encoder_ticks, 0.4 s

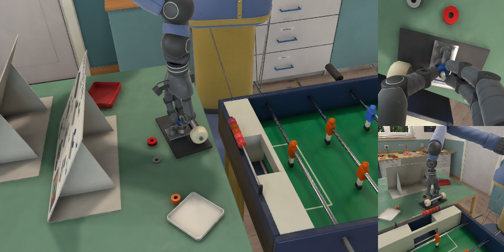R joints 111 32 -120 105 -70 14 -53, 754 -173 825, -3 -2 -100, -84 -54 4, 10, tips 0 -15 175, 15 17 178, -15 18 178. Torso joints 563. Base. Camera 1699 -81 1576, -77 -6 -64, -2 100 -6
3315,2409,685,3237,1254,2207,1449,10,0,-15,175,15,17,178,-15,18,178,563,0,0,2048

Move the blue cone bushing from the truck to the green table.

3324,2413,690,3242,1248,2213,1450,0,0,5,166,15,0,171,-15,0,171,564,0,0,2048
